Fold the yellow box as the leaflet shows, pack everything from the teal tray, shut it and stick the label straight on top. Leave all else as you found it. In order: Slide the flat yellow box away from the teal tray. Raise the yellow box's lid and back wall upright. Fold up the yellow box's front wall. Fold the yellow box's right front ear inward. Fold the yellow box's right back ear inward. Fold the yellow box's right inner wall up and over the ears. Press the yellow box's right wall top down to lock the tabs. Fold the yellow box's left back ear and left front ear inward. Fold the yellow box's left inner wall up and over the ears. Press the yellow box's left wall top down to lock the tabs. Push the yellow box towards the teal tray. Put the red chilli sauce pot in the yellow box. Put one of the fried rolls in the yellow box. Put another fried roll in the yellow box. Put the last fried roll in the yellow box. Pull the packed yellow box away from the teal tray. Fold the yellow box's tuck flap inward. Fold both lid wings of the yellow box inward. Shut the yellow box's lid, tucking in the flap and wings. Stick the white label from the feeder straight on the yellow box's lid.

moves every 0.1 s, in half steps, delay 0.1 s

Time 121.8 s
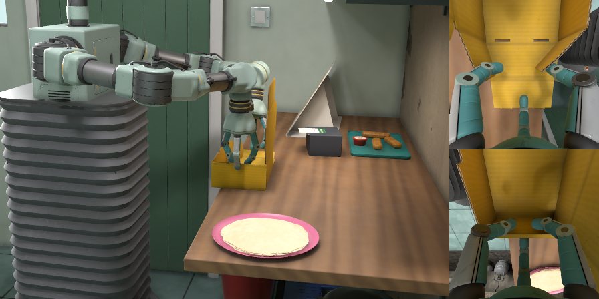C516 R512625636501600505576503435031t500477646i521512647m480512647e457562588 L524632708494594466406483470080t500548647i541476647m459476647e485579784

L495496487496500500500
Rm502499499 L495496487
L495496487
L496496489
Lt500501500
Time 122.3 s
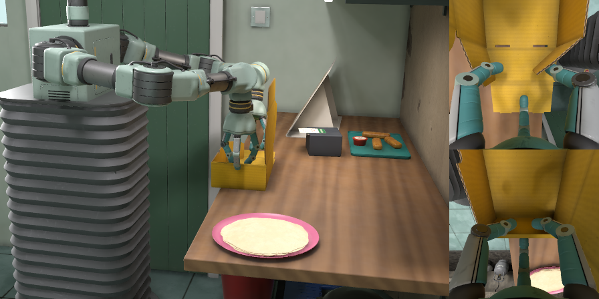C516 R512625636501600505576503435031t500477646i521512647m480512647e457562588 L524632706493593464406482470079t500547646i541476647m459476647e485580783

Rm502498498
Lt500502500
hold
hold
hold
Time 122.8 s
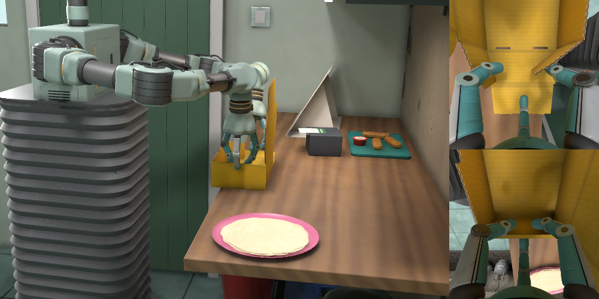C516 R512625636501600505576503435031t500477646i521512647m480511646e457562588 L524632705493593464406482470080t500548646i541476647m459476647e485580783

Rm502499500
L495496499
Lt500502501
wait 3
R500478507503506498500t500505500i496498500m501500500
R503462514507516496500 Lt500500499
R508458530516536491500i496498500m501500500
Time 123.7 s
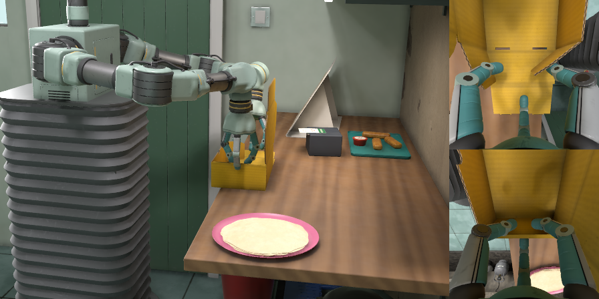C516 R512624636501600506575503434029t500479646i519511647m479512647e457562588 L523632705493593464406482470080t500549647i541476647m459476647e485580783

R514468545524556489500t500505500i496497500m501499499
R517484557529570486500t500505500i496497500 Lt500500501
R519496561532574484500i496497500 Lt500500501
R515528551527562487500t500505500i495498500m502498499
R510562538522546490500t500505500i495498500m501498499
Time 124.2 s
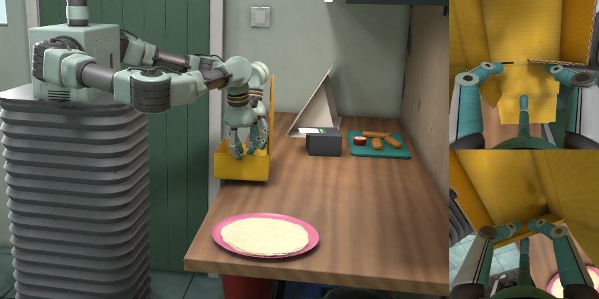C516 R516619645514597518546510412021t500486646i514507647m478514647e456566587 L523632705493593464406482470080t500548647i541476647m459476647e485580783

R506588522512528493500i495498500e488586511
R502598512507514496500t500505500i495498499
R499592505t500505500i495499500m500497500 Lt500501499
R497584502t500505500i494502500m499495500
R496572500i493503500m499494499 Lt500502499
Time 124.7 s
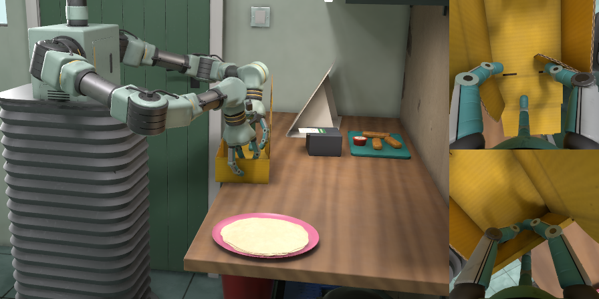C516 R518633649522595522533515407018t500492647i511499647m476521647e454580588 L523631705494593464406482470079t500547647i541476647m459476647e485580783

R495564499t500503498i494504498m502492498
R493554495t500504497i492503497m506490498
Ri492503497
Rm504490500
Lt500501501m496500501
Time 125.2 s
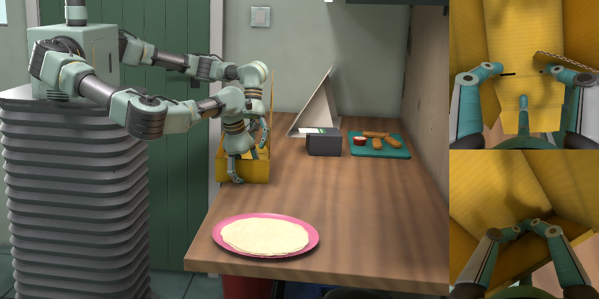C516 R518639650523595520534512407017t500493646i512499646m476521645e453583589 L523631705494593464406482470078t500548646i541476647m461476646e485580782

hold
Lm495500501
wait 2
Lm495499500
hold
Lm495499500
Lm495499500
Lm495499500
hold
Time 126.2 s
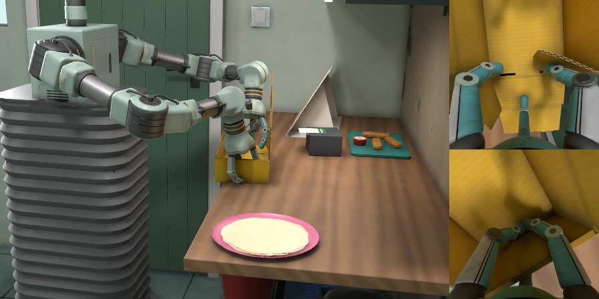C516 R518639650522596519534511407017t500493646i512499646m477521644e454583590 L523631705494593464406482470080t500548647i541476647m458476646e485580782

hold
hold
hold
hold
Lm496499501
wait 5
Lt500501499m497499500
hold
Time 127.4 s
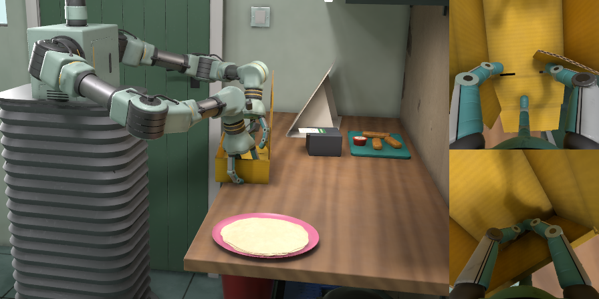C516 R518639650522596519534511406017t500493646i512499646m477520644e454583590 L523631705494593464406482470080t500548647i541476647m458476647e485580782

hold
Lt500501500m498499500
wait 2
R495522496i494500498m504494501 L494498517501494502500t500501501
R495510496t500499499i497502498m503494501 L489494541504490500500
R495504496507498505500t500488501i506507500m501496502 L487492570507486500500
R498496497503492505500t500480500i514513500m498497502 L489492589509488500500m497500501
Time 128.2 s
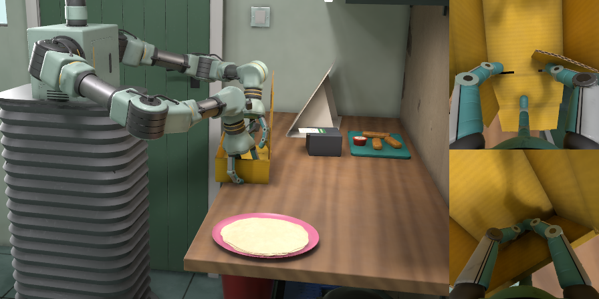C516 R517639650522596520533512406017t500493646i512498646m477520644e454583590 L523631707494593464407482468080t500548647i541476647m458476646e485580784

R498492497499482507500i516515501m497497502 L495496604509492500500
R498488497493474508500t500485500i516515501m495497502 L502502609509496500500
R495484496492466509500i511512500m495497502 L507506602509498500500m502501500
R495480496487464510500i504508500m495496501 L507510586509500500500t500499500
R496478498486462508500i498502500m498498500 L507506556508500498500
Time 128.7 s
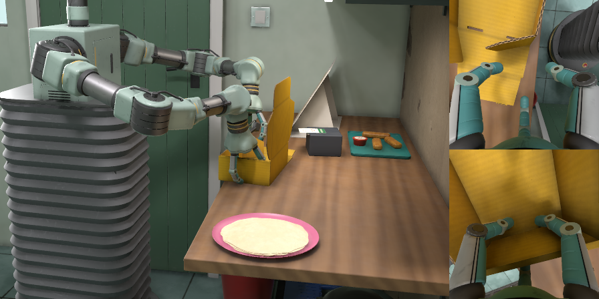C516 R517638649515597519543511411046t500470647i529514646m474517647e455580591 L523631725496595469409484462082t500549647i542476647m456475647e478577797

R498480497484462509500 L503504530
R498480497484460509500i497497501m501501500
R498478497484460509500i498498500m501501500
R495468496485460506500
R494454497489462504500
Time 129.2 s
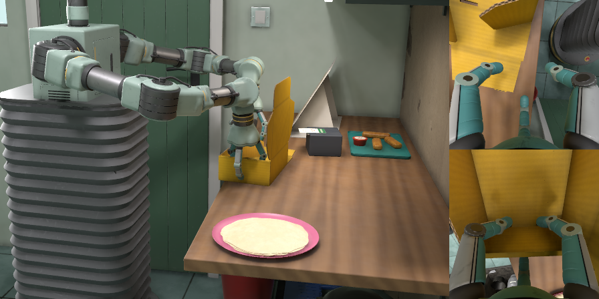C516 R517635649505599512564506424047t500469647i527516647m473516647e460572595 L524632733497596472409486462080t500548647i542476647m457476647e476575800

R494432494492470502500
R495416496494478501500e508444507
R496412498e505448504
R495420499498494501500
R496442500
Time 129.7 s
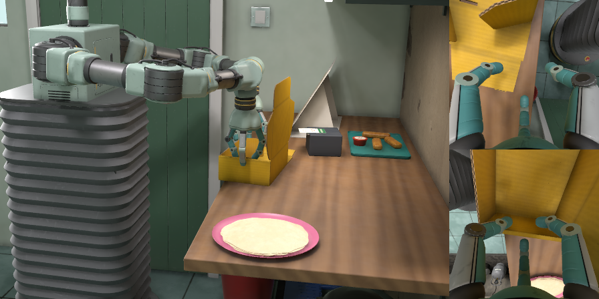C516 R516623648502600507578503438046t500469647i527516646m473516647e462561597 L524632733497596473409487462080t500548647i542476647m457476647e476575800

R497466499
hold
hold
hold
hold
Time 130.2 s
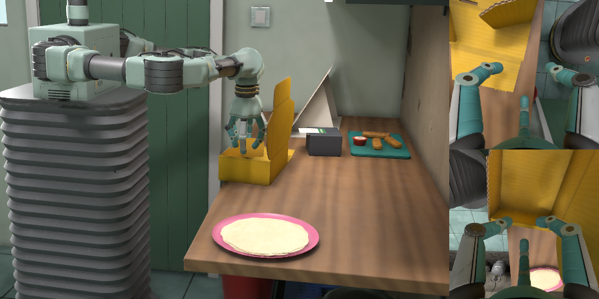C516 R516616648501600507579504438046t500469647i527516646m473516647e463557597 L524632733497596473409487462080t500548647i542476647m457476647e476575800

hold
hold
R495498496
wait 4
R499500498498512501500t500501500m501499500
R501504497496522500500t500504499i495497499m506496498
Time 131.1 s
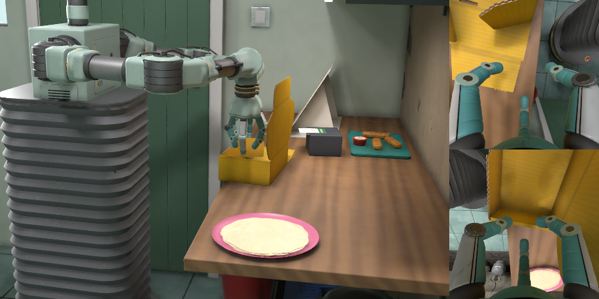C516 R516616648501600507579503438046t500469647i527516646m473516647e462557597 L524632733497596473409487462080t500548647i542476647m457476647e476575800

R501518497494532501500t500504500i497498500m504498500
R501534497494534501500t500505500i496498500m504497500
R498554497t500502499i498499499m503498499
R498566497t500508497i490494496m511494496
R495572496500506500500t500502499i498499499m503498499
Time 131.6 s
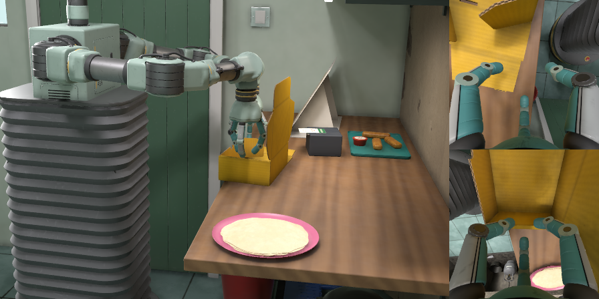C516 R517620647501600503567502426036t500474646i523513646m478513647e463559598 L524632733497596473409487462080t500548647i542476647m457476647e476575800

R496566498t500507498i493496497m508496497
R496546498t500497502i504502503m495503502
Rm495503502
R497508499
Rt500502501i498499501m501499501
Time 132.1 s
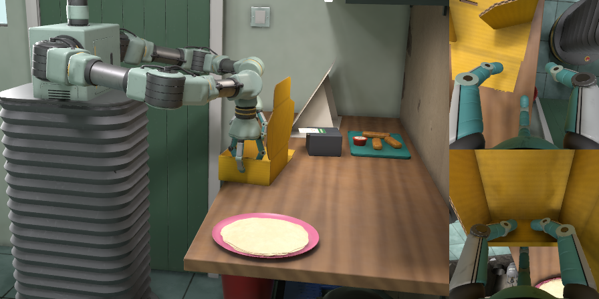C516 R516632647501600503565502424029t500477646i520511646m481511645e463566599 L524632733497596473409486462080t500548647i542476647m457476647e476575800

R496500498t500504500i496498500
Rt500505500i495497500m504498500
Rt500505500i495497500m504498500
Rt500505500i495497500m504498500
Rt500505500i495497500m504498500
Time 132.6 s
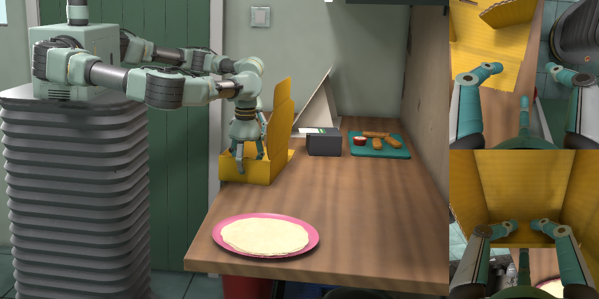C516 R516632647501600503565502424024t500480647i517510647m483510646e463567598 L524632733497596473409487462080t500548647i542476647m457476647e476575800

Rt500505500i495497500m504498500
Rt500505500i495497500m504498500
Rt500501500i494497499m500499500
Rt500499500i494497499
Ri493497499m500500499
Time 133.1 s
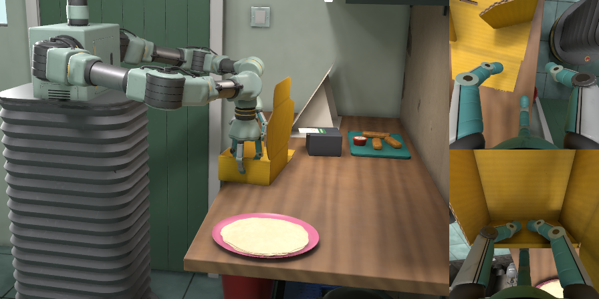C516 R516632647501600503565502424013t500486647i512506648m486508647e463567598 L524632733497596473409487462080t500548647i542476647m457476647e476575800

Ri493497499
Rt500505498i494497496m507497497
Rt500511495i488494491m514493493
Rt500516492i482491486m521489488
Rt500511494i485493489m518491490
